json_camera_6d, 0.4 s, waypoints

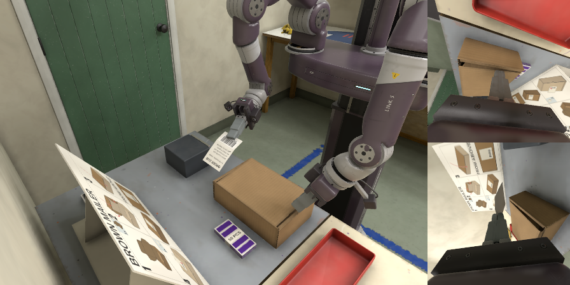R 57 -18 868, -46 76 -46, 31 62 72, 0. L 210 153 705, -43 62 66, -61 34 -72, 0. Base. Camera 643, -3 -82 -57
{"right": {"position": [0.057, -0.018, 0.868], "rotation": [-0.833, -0.188, 0.520, 0.309, 0.621, 0.720], "gripper": 0.000}, "left": {"position": [0.210, 0.153, 0.705], "rotation": [0.670, 0.705, -0.233, -0.608, 0.341, -0.717], "gripper": 0.000}, "base": [0.000, 0.000, 0.000]}

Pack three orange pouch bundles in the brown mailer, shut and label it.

{"right": {"position": [-0.013, -0.058, 0.937], "rotation": [-0.834, -0.198, 0.514, 0.304, 0.614, 0.729], "gripper": 0.000}, "left": {"position": [0.254, 0.176, 0.720], "rotation": [0.548, 0.735, -0.400, -0.631, 0.049, -0.775], "gripper": 0.000}, "base": [0.000, 0.000, 0.000]}
